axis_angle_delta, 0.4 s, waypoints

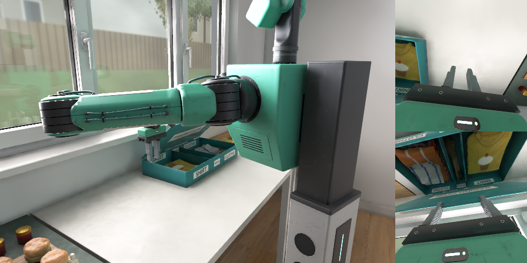R 603 -122 293, 53 19 -83, -33 94 0, 90. L 429 276 195, 0 0 -100, -31 95 0, 28. Base. Camera -470 733 543, 78 -58 -24, -60 -80 0

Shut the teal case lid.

right position: -2.5 -0.8 -2.9; rotation: 0.40 -0.91 -0.05 0.4; gripper: 8.0
left position: 0.0 0.1 0.0; rotation: 0.96 -0.27 -0.07 0.1
base: 0.0 0.0 0.0
